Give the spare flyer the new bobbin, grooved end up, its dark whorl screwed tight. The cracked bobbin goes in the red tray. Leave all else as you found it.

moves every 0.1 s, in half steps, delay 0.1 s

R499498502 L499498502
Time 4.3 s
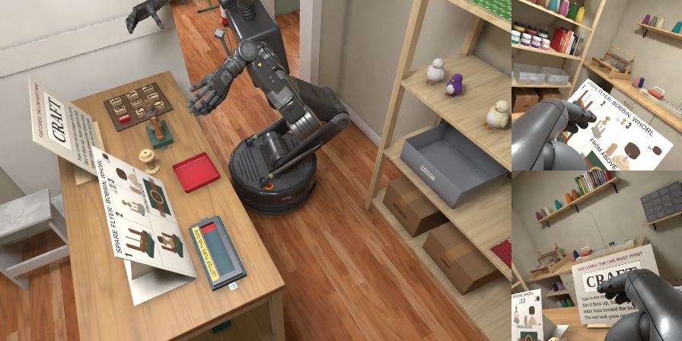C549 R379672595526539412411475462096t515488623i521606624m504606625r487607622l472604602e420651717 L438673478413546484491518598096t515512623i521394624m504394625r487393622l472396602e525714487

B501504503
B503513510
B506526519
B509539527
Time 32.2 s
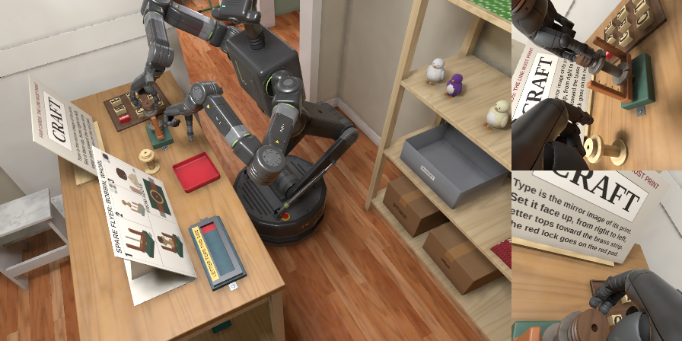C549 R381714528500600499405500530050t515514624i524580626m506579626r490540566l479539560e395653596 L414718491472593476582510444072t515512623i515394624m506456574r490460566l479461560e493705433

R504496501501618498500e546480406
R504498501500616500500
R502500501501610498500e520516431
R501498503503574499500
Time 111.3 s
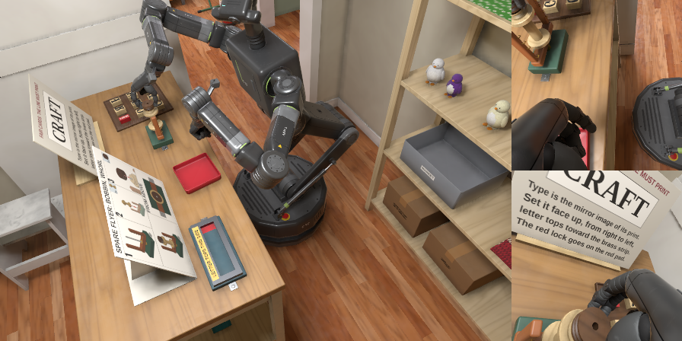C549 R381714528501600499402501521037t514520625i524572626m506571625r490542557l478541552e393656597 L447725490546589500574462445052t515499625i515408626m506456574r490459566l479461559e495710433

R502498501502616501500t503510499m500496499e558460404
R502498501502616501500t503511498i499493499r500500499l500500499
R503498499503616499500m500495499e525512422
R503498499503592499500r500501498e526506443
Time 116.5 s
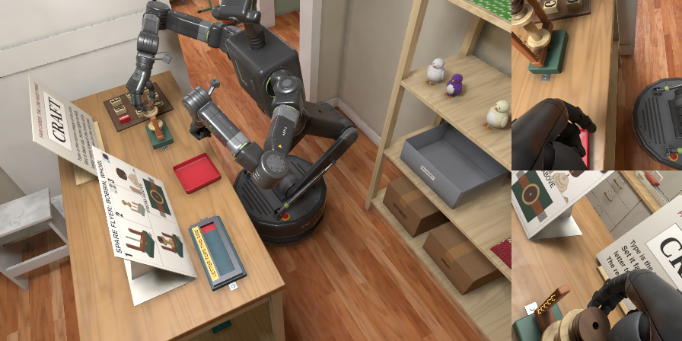C549 R381715528502600500431501428035t514521624i524572626m506571625r490540559l479540553e385672622 L447725490545589500574462445052t515499625i515408626m506456574r490459566l479461559e495710433

R504498501502614501500m500494498e516444406
R504498501502616501500t503515497i499490498m499492498r499501499l500501499
R504498500504614501500t503517497i498490498e532448392
R504498500504614501500t503518496i498489498r500502499e557426393
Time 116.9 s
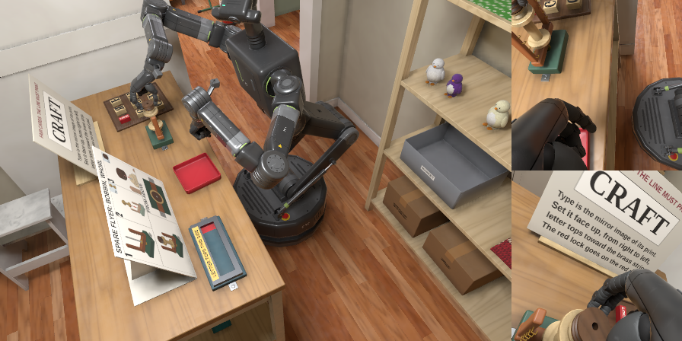C549 R381715528501600499400501500036t514520624i524572625m506571625r490541557l478541551e388661603 L447725490545589500574462445052t515499625i515408626m506456574r490459566l479461559e495710433

R504498501504616501500e579412397
R504498501502616501500e569444402
R502496501502616501500
R502498501503614499500t503516497i499489498r499501500e515522427
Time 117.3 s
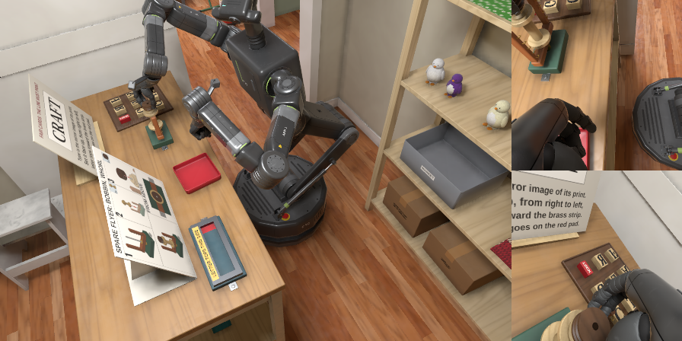C549 R381715528500600499431501573036t514521624i524572626m506571625r490543556l478541551e400651584 L447725490545589500574462445052t515499625i515408626m506456574r490459566l479461559e495711433

R502498501503592499500
R502498501500550500500
R502498501500518500500t503515497i499490498
Rm501493498
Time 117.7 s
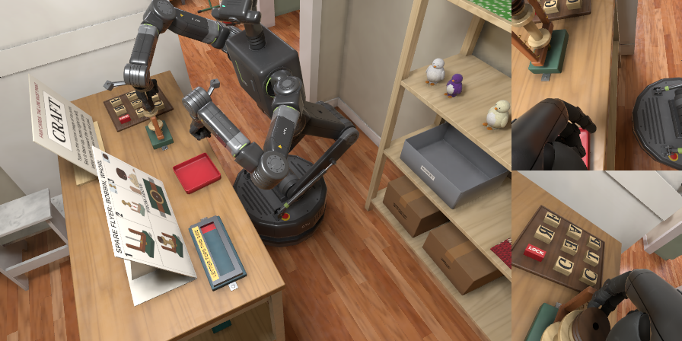C549 R381715527500600500477500597036t514521624i524572626m506571626r490543556l478541551e401654578 L447725490545589500574462445052t515499625i515408626m506456574r490459566l479461559e495710433

Rt503514498i499491498
Rt502511498i499493498m500495498
R501498503500496500500t501504499i499497499m499498499
R501498503498490499500t500499500i500501500m499500500
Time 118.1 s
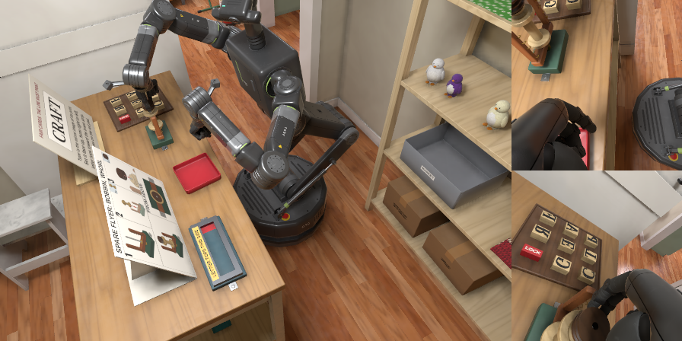C549 R381715527500600500477500597037t514520624i524573625m506572625r490543556l478541551e401654577 L447725490545589500574462445052t515499625i515408626m506456574r490459566l479461559e495710433

R501496503498476499500t500499500m500501500
R501496503500458500500t500498500i500501500m500502500
R501498503500430500500t500498500i500502500m500502500e501480532
R499498502500404500500t500495500i500505500m500506500r500499501l500500501
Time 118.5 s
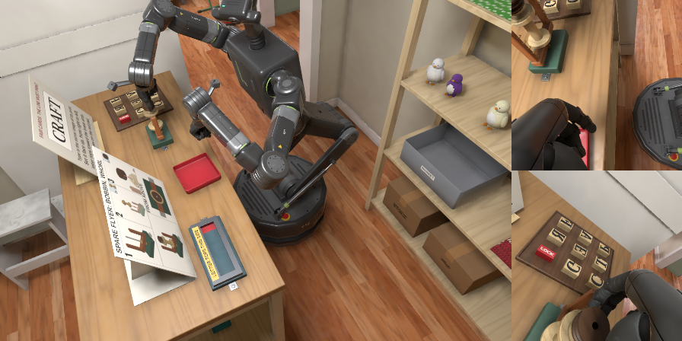C549 R381715527500600500450500586041t514518624i524575626m506574626r490543556l478541551e401651582 L447725490545589500574462445052t515499625i515408626m506456574r490459566l479461559e495710433

R500498504498388499500i500506500m500507500r500498503
R500498504498386499500t501497500i500504500m501505500r501497504l501498505e479492588
R499498504500386500500r500499506l500499503
R499496502499386502500r500499505l501497504e473514599
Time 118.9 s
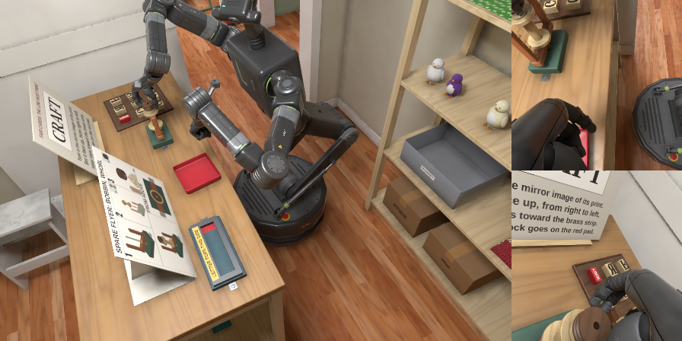C549 R381715527501600500403501523051t515514624i524580626m506580626r490540561l478540555e397650599 L447725490545589500574462445052t515499625i515408626m506456574r490459566l479461559e495711433

R501498503498386499500i500499500m500499500r500500504l501498503
R500498504498386499500l501499503
R499500504498388499500r500500502e470558598
R499498504498392499500
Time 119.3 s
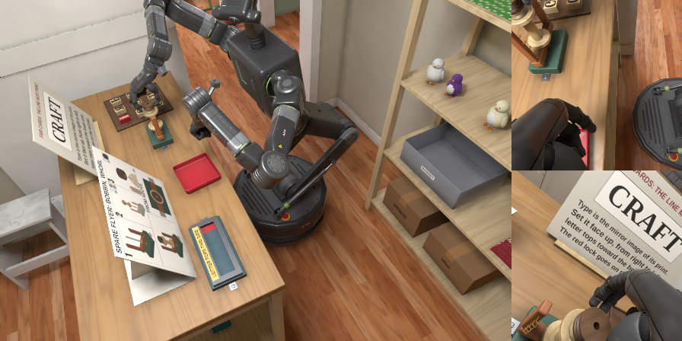C549 R381715527500600501416501445050t515514624i524580626m506580626r490540565l479538558e391658620 L447725490545589500574462445052t515499625i515408626m506456574r490459566l479461559e495710433

R499498502498396499500l500501501
R499500502498402499500
R498500499498402499500e471582521
R501498498499402497500e464598493 Le498504499
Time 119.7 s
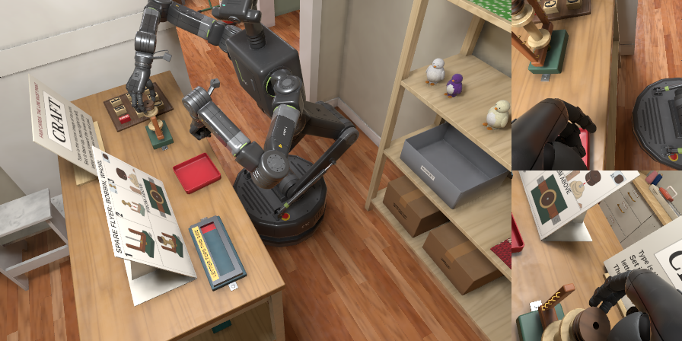C549 R381714527500600500473500404050t515514624i524579626m506579626r490540566l479539559e386672629 L447725490545589500574462445052t515499625i515408626m506456574r490459566l479461559e495710433

R500500500501400498500e461608466
R500500500501394498500
R502500501501388498500
R504498500498384499500
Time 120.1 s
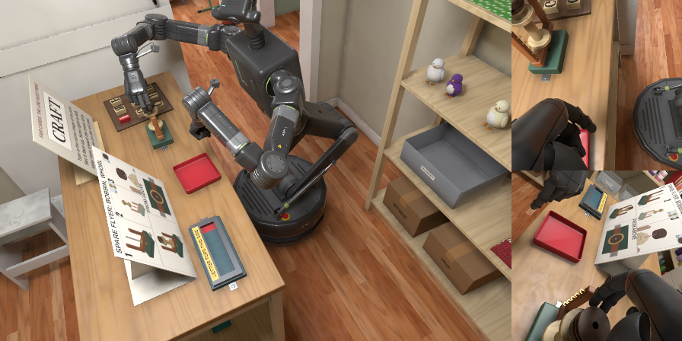C549 R380714527500600501545500411050t515514624i524579626m506579626r490540566l479539559e380689619 L447725490545589500574462445052t515499625i515408626m506456574r490459566l479461559e495711433

R504498500498394499500
R503498499500434500500
R502498501
hold
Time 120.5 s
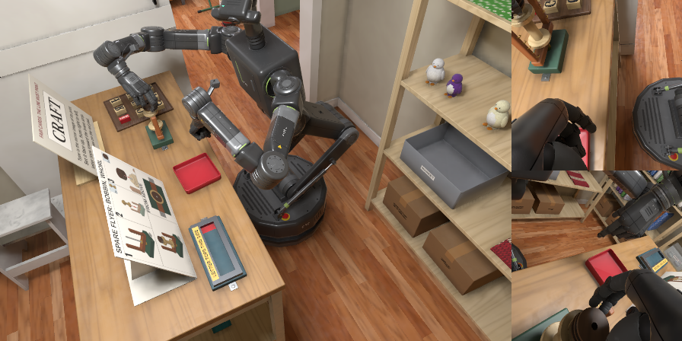C549 R381714527501600500583499444050t515514624i524579626m506579626r490540566l479539559e379691607 L447725490545589500574462444052t515499625i515408626m506456574r490459566l479461559e495711433

R502498505500500500500
R501498503
Rt500501500i500499500m500499500
R502500501500502500500t500505500i500494500m500494500
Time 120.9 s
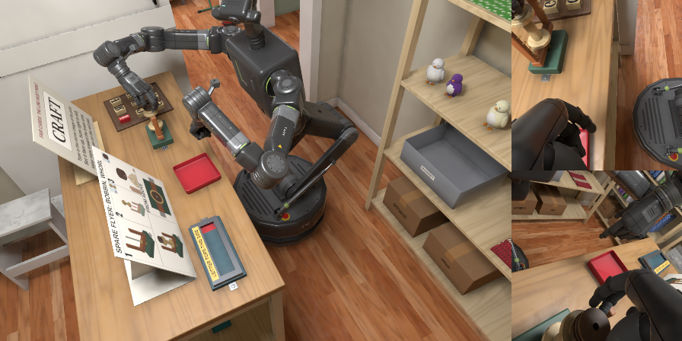C549 R381714527501600500583499444050t515514624i524579626m506579626r490540566l479539559e379691607 L447725490545589500574462445052t515499625i515408626m506456574r490459566l479461559e495711433

R502498501500504500500
R501498503500508500500t500505500i500494500m500494500
R501498503500510500500t500504500i500495500m500496500
R501498503500522500500t500499500i499498500m500499500
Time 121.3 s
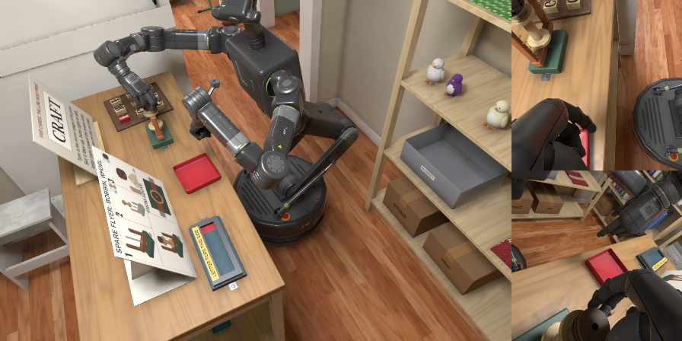C549 R381714527501600500580499440039t515519624i524573626m506573626r490540566l479539559e379692608 L447725490545589500574462445052t515499625i515408626m506456574r490459566l479461559e495711433

R499498502500536500500t501516497i499491498m500492497r500500499l500500499
R499498502502560501500t503531491i498484495m499485494r500500497l500500497e504490553
R501498503502584501500t504537487i498480494m499483493l501500497
R500496504499600502500t504533489i497482495m499485494r500500497
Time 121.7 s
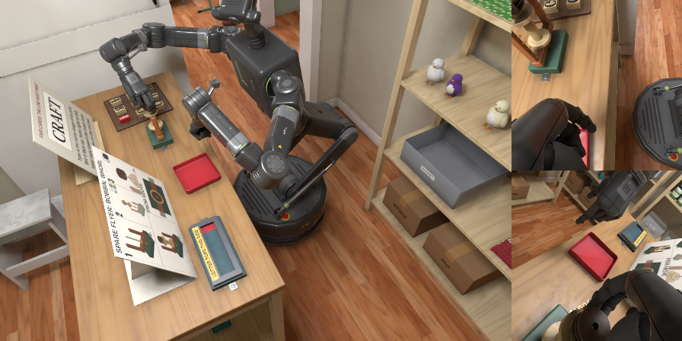C549 R381715527501600501550501413035t514521624i524572625m506570625r490540563l479539557e379690618 L447725490545589500574462445052t515499625i515408626m506456574r490459566l479461559e495711433

R500496504499606502500t505532490m500485495r500500497l501501498
R501498503499606502500t505528492i498484496m500486496l500500498e516460549
R501498503500604500500t504523494i499486497m500488497r500500497l500500498
R503498503500602500500t503517496i499489498m500492498l500500498
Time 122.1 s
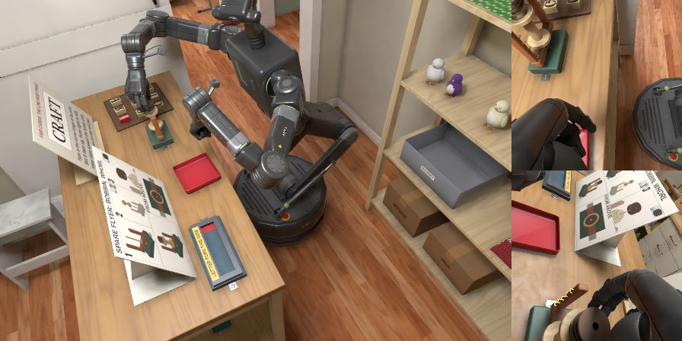C549 R380715527501600500479501402035t514521624i524572625m506570625r490540560l479540554e382683627 L447725490545589500574462445052t515499625i515408626m506456574r490459566l479461559e495711433

R504498501500604500500t502513497i498491498m500494498r500501497l500501498e510446478
R504498501502606501500t502509499i498493499m500495499l500501498
R504498501502608501500t502508499m501496499r500501498l500501498
R504498501502608501500t503513498i499491499m500494499r500501499
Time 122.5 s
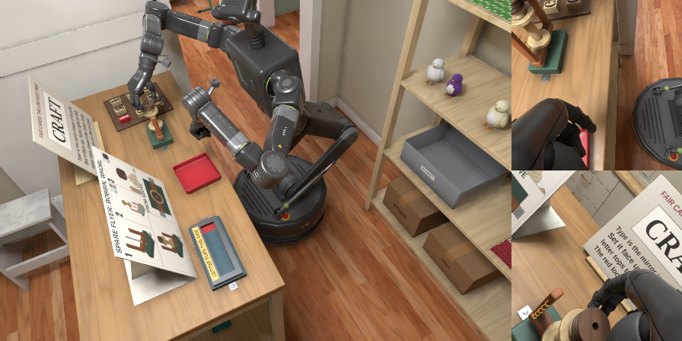C549 R381715527502600500418501442037t514520624i524572626m506571625r490541557l478541552e384672620 L447725490545589500574462445052t515499625i515408626m506456574r490459566l479461559e495711433

R504498501502608501500t503517497i499490498m500492498l500501499e516450406
R504498501504608501500r499501499
R506498500504608501500t503515497m500494498r499501499e538438399
R504500500504606500500t503514497i499492498r499501499e562416404
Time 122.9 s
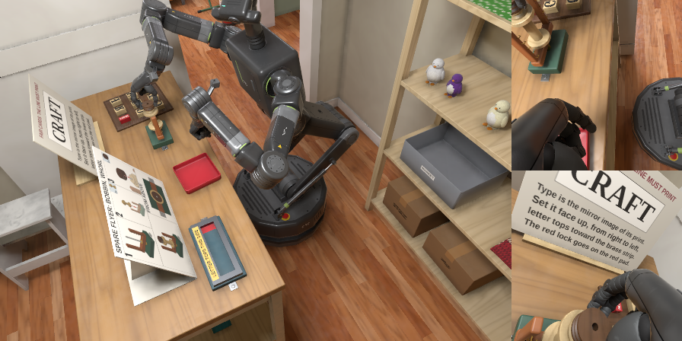C549 R381715528501600499401501514036t514520624i524572626m506570625r490542556l478542551e388662602 L447725490545589500574462445052t515499625i515408626m506456574r490459566l479461559e495711433

R504498500504606501500t503513497m500495498r500501499e574416406
R504498501502598501500e554456418
R504496501502582501500t506516497i498491498m500492498r500501500
R502498501501552498500t508519496i498489497m500490497
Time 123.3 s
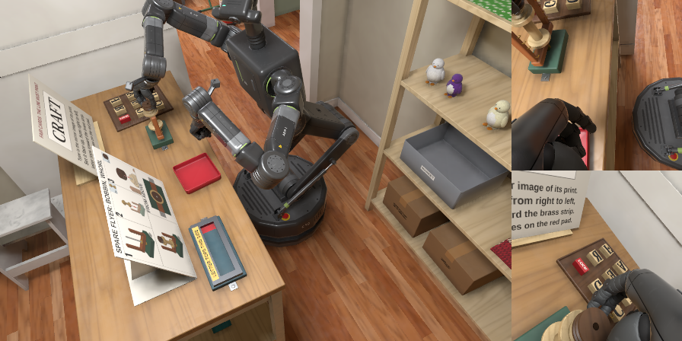C549 R381715528500600500431500572036t510521624i524571625m506572625r490543556l478542551e399652586 L447725490545589500574462444052t515499625i515408626m506456574r490459566l479461559e495711433

R502496501501526498500t510520496m500489497
Rt511520496
Rt512520496i498489498
hold
R502498501500502500500t513523494i497487497m499488496
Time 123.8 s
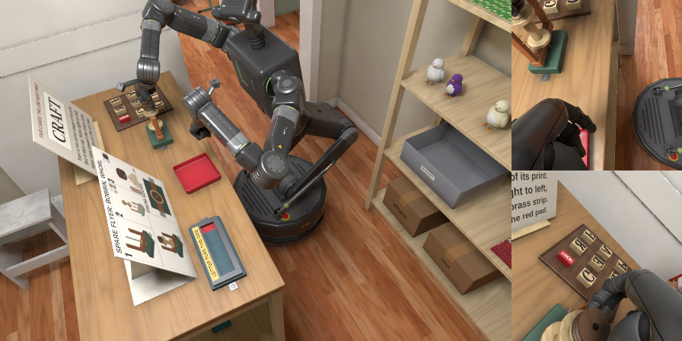C549 R381715528500600500439500579035t510521624i525571625m507572625r490543556l478542551e399652584 L447725490545589500574462445052t515499625i515408626m506456574r490459566l479461559e495711433

R502498501500510500500t514531490i497483495m499484494
R503498499500518500500
R501498498501530498500t515531491e518492475
R500496500501536498500t516529491
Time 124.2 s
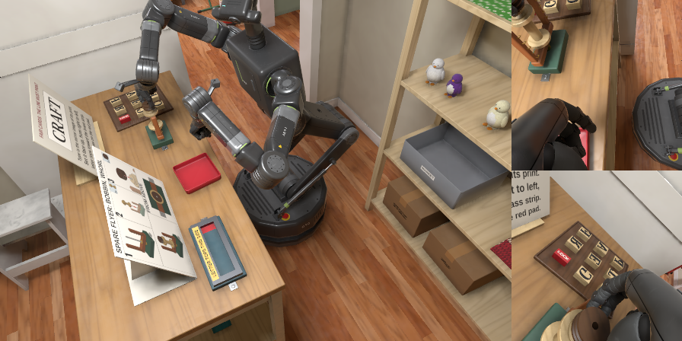C549 R381715528500600500448500585033t508522623i525571625m506570625r490543556l478542551e400652582 L447725490545589500574462445052t515499625i515408626m506456574r490459566l479461559e495711433

R500496500500528500500t518527492i496484496m500487496
Rt520524494i496486497m500489497e506500489
Rt517520495i497487497m499492498
Rt516517496i498488497m499494498
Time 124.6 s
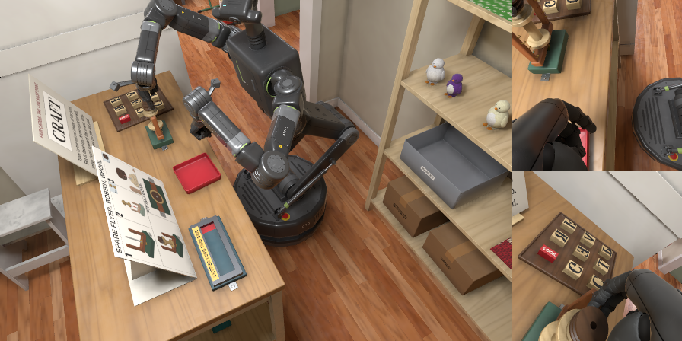C549 R382715528500600500458500591033t509522624i524572626m506569625r490543556l478542551e402651580 L447725490545589500574462445052t515499625i515408626m506456574r490459566l479461559e495711433

Rt515515497i498489497
Rt514513498i498490498m500496499
Rt515515497i498488497m500495498 Le486522508
Rt516519496i498486497m500493498 Le475540514
Rt516522494m500492497 Le472546517
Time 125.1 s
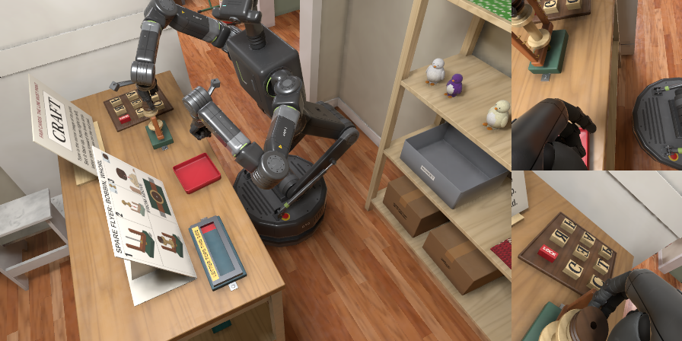C549 R382715528500600500458500591035t514521624i523572625m505570625r490543556l478542551e402651580 L447725490545589500574462445052t515499625i515408626m506456574r490459566l479461559e492715434

Rt508523494m500491497 L501498503e472542517
R498498499500502500500t503510498i499494499m500496499 L509482504507500505500e493528508
R498496499500504500500t499499500i500501500m500501500 L520462503517496513500e523510496
R498496499500506500500t499499500 L538436501530492522500e559500484
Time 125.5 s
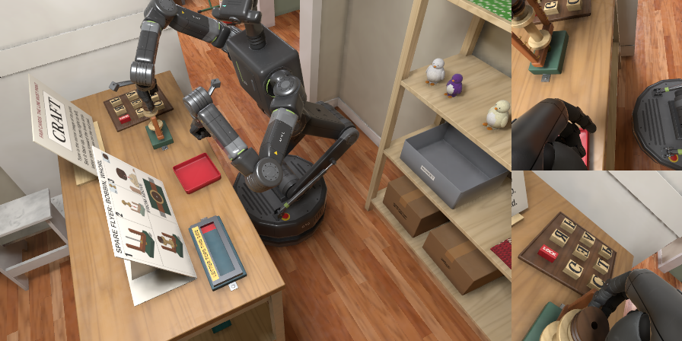C549 R381715528500600500459500591036t515520624i523572626m505570625r490543556l478542551e402651580 L448723490543590503575466444052t515499625i515408626m506456574r490459566l479461559e492721436

R500498500500506500500t500498500i500502500m500502500 L557418502541490526500
R502498501500506500500t501498500i500502500m500502500 L581418505548486525500
R504496501t501496500i500504500m500504500 L602434508554482516500
R504488501500502500500t500491500i500509500m501512500r500500503l500499501 L596474511548478499500e658526513
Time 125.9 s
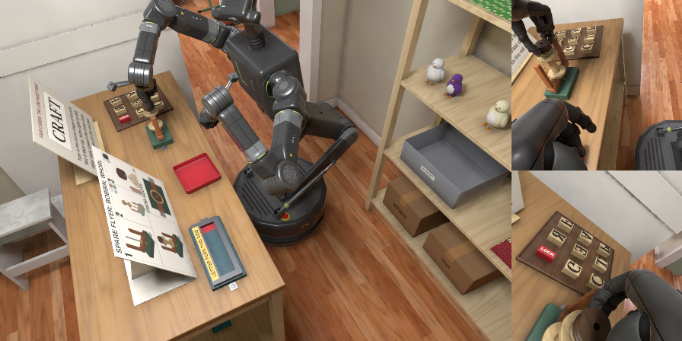C549 R381715527500600500463500593042t515517624i523575626m505574625r490543556l478542551e402652579 L461708491526591533584497445052t515499625i515408626m506456574r490459566l479461559e516722432

R501476503t500487500i500514500m501516500r500498506l501498505 L577512512538478478500e613546528
R499468504t500484500i500516500m501517500r500499504l500498504 L560538510532478465500e571574539
R499460508500498500500t500487500i500513500m501513500r500498505l500500504 L550554504533476457500e560586550
R504452512499492502500r500499504l500499504 L543564499534472449500e565582559
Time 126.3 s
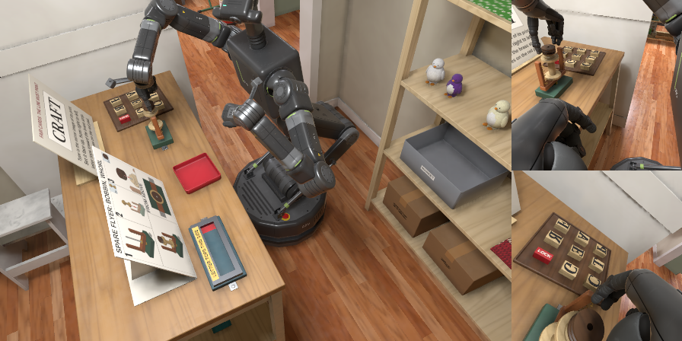C549 R381710527500600500464500593075t515502624i523592626m506592626r490542561l478540555e403650580 L476710494530574560591497459052t515499625i515408626m506456574r490459566l479461559e534735440

R514448531498478510500r500498503l501499504 L539568493534468444500e570572565
R524454550497464518500r500500502 L535568492533466442500
R528460562496456522500r500500502 L532566489531466441500e584530566
R527464564497454520500 L528562487530466443500e586508562
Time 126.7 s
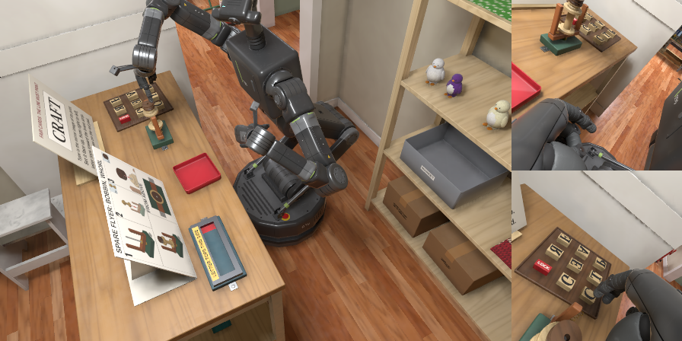C549 R384701534492600498447497585085t515497624i523596626m506597626r490540565l479539559e407641593 L484723493536543583592468477052t515499625i515408626m506456574r490459566l479461559e550747454

R527464564497452520500 L528562483530464443500e589490559
R527466564497452520500 L527564478530462443500e580488560
R525464563496454522500 L528562476529462445500
R525464563496454522500 L531562475531462446500e549510568
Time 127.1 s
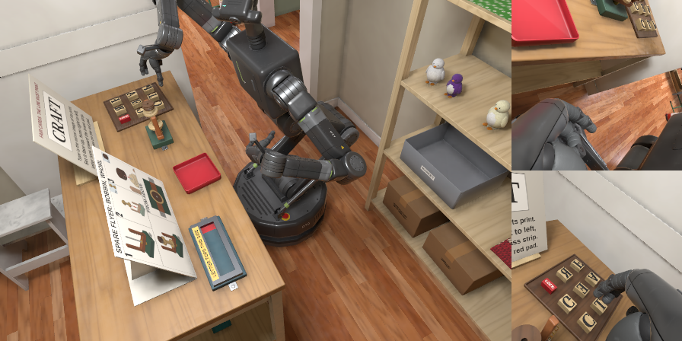C549 R389694546479597490423489563085t515497624i523596626m506597626r490540566l479539559e410636614 L489735489522510597577437489052t515499625i515408626m506456574r490459566l479461559e567746466

R524468562497454520500 L532562472532460448500e543508568
R522470560497456518500e495532605 L533564470532460448500e542498563
R518474549498464516500e487540585 L535566468532460448500
R512482537500474513500e486538559 L538568467534458449500
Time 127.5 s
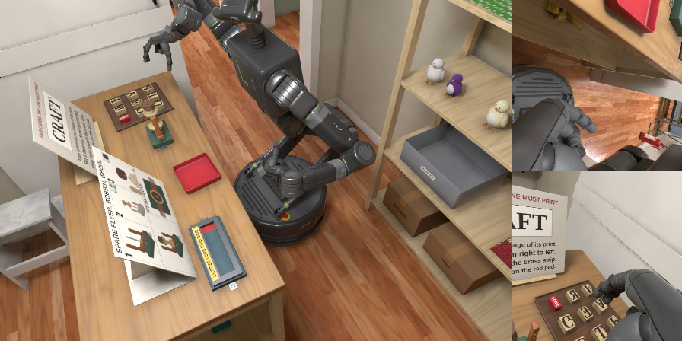C549 R394687558469593479409478536085t515497624i523596626m506597626r490540566l479539559e410641636 L495747483492483598551415490052t515499625i515408626m506456574r490459566l479461559e576746480

R506490519500486506500e491524531 L539570465535456451500
Re494512511 L542572462535456453500
L546576462537456454500
L546578462538454457500
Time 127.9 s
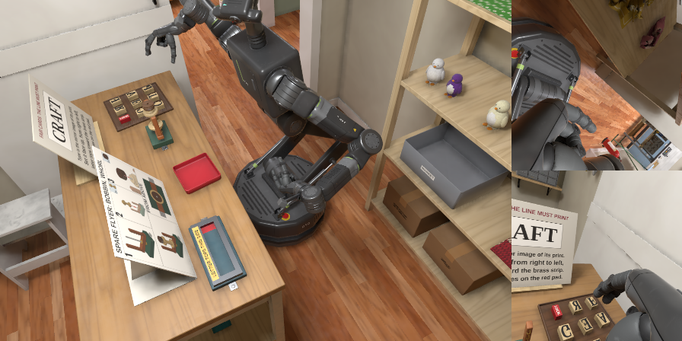C549 R396685561467591476407474528085t515497624i523596626m506597626r490540566l479539559e409645640 L502762475455469584524405478052t515499625i515408626m506456574r490459566l479461559e582743489

L548582465539452459500
L549584465538450461500
L551588466539450464500
L552592464541448464500
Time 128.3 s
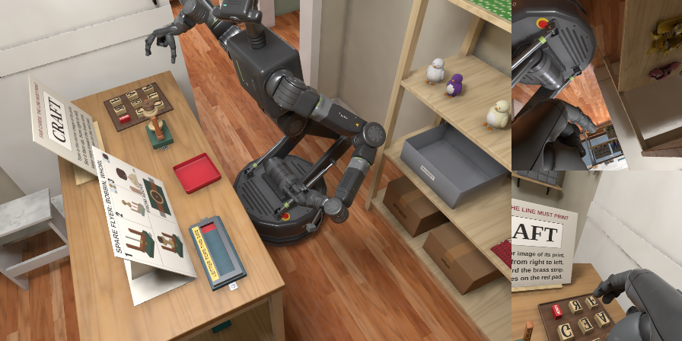C549 R396685561467591476407474528085t515497624i523596626m506597626r490540566l479539559e409645640 L511779466421468553508410458052t515499625i515408626m506456574r490459566l479461559e585741495

L551594466542448467500
L551598468542448469500
L549604472541446471500
L546606475541446475500
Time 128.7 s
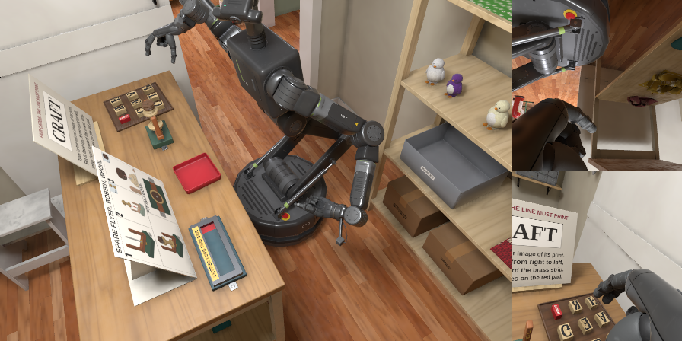C549 R396685561467591476408474528085t515497624i523596626m506597626r490540566l479539559e409645640 L522800457403478511509425435052t515499625i515408626m506456574r490459566l479461559e583745499

L543610478541444477500
L540612479541444477500
L534614483543444478500
L528616487542446479500
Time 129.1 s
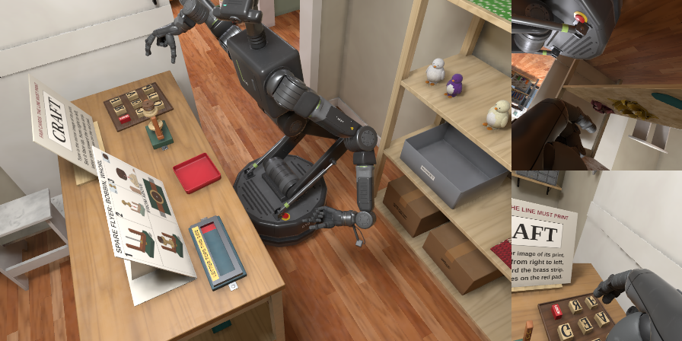C549 R396685561467592476407474528085t515497624i523596626m506597626r490540566l479539559e409645640 L531824450405498469527443422052t515499625i515408626m506456574r490459566l479461559e577754501

L521610489539448483500
L518600492536452484500
L513578494528462487500
L508556497519474490500
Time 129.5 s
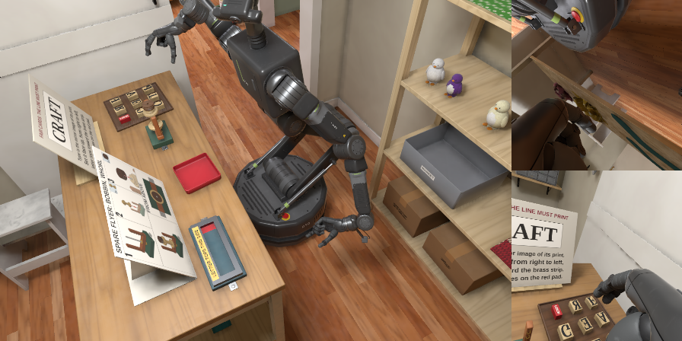C549 R396685561467592476407474528085t515497624i523596626m506597626r490540566l479539559e409645640 L536847447422520440549460423052t515499625i515408626m506456574r490459566l479461559e567763500

L503530497511486493500
hold
hold
hold
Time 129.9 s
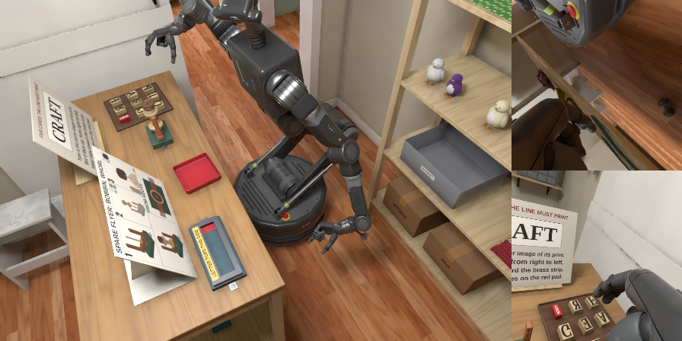C549 R396685561467592476408474528085t515497624i523596626m506597626r490540566l479539559e409645640 L537853447429527435555464425052t515499625i515408626m506456574r490459566l479461559e565765499

hold
hold
R494500498 L499498497
R492502499 L497498497
hold
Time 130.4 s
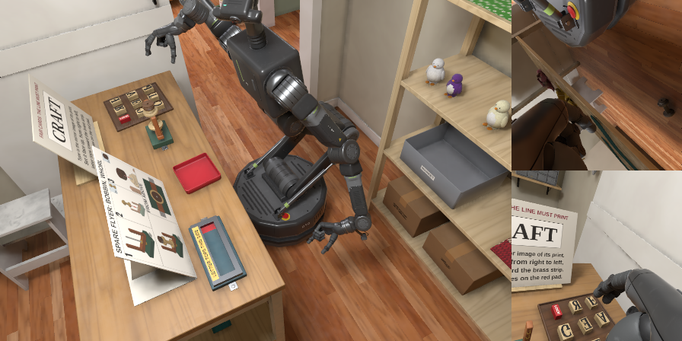C549 R395685561467591476408474528085t515497624i523596626m506597626r490540566l479539559e409645640 L537853446429527435555463425052t515499625i515408626m506456574r490459566l479461559e565765499

hold
hold
R506510485501494498500t500502500m500498500
R515524467500490496500t500508500i500494500m500493500
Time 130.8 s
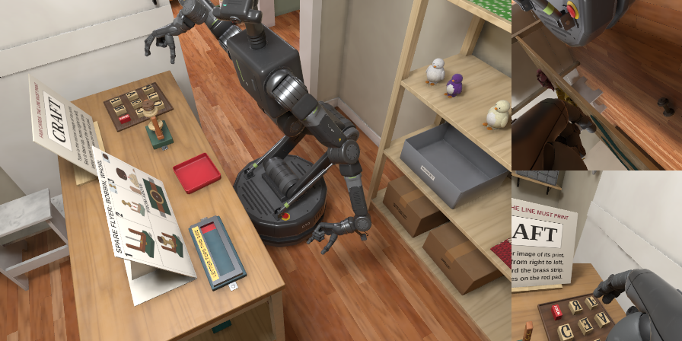C549 R396686560468592476407475527084t515497624i523596626m506596626r490540566l479539559e408645639 L537852446429527435555463425052t515499625i515408626m506456574r490459566l479461559e565765499

R527540446498484495500t500512500i500490500m500488500
R534550434498478493500t500512500i501490500m500488500
R539558425497474490500t500511500i501490500m500488500e484490434
R540558423497474490500t500511500i500490500m500488500e484494428
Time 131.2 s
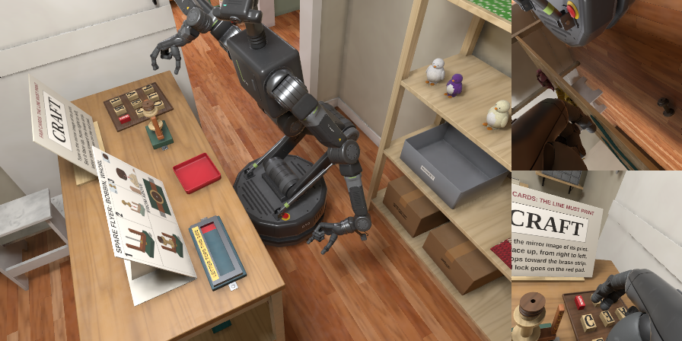C549 R403696547476593471403479514057t515511624i524585626m506582626r490540566l479539559e405643627 L537853446429527435555464425052t515499625i515408626m506456574r490459566l479461559e565765499

R540560421497474490500t500510500i500490500m500489500e485498422
R541560419497472490500t500508500m500494500
R540560421497472490500t500502500i500494500m500497500
R540560421497472490500t500502500
